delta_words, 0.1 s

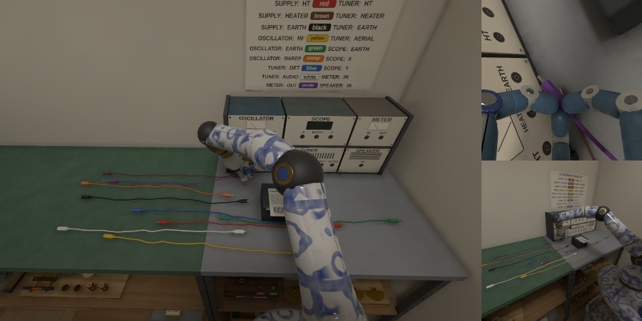R 34 554 619, 50 83 25, -75 56 -34, 5, tips 0 -13 131, 9 4 132, -9 3 132. Base. Head 1 39. Camera 620, 0 63 78, 100 0 0

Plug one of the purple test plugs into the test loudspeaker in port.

R right 38 up 38 near 11 ccw 9 tipright 1 close 5t500503499i493496495m507498496 B500500500 E500500
